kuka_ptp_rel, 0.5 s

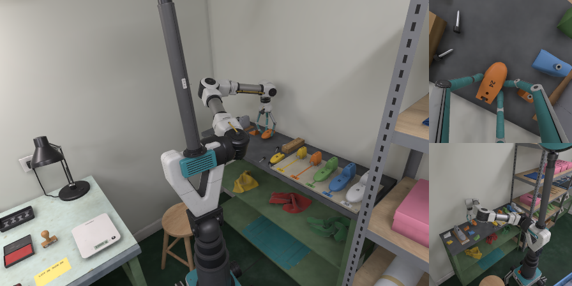R joints 119 7 96 103 72 77 64, 417 -645 22, 0 0 -100, 99 17 0, 40, tips 0 -52 200, 13 7 200, -12 7 199. Torso joints 238. Base. Camera -764 304 813, 78 -39 -49, -49 -87 -9

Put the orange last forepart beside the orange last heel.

PTP_REL {A1 7.56, A2 -1.58, A3 -9.19, A4 8.33, A5 -8.20, A6 2.44, A7 -8.05}
GRIP(25.8)
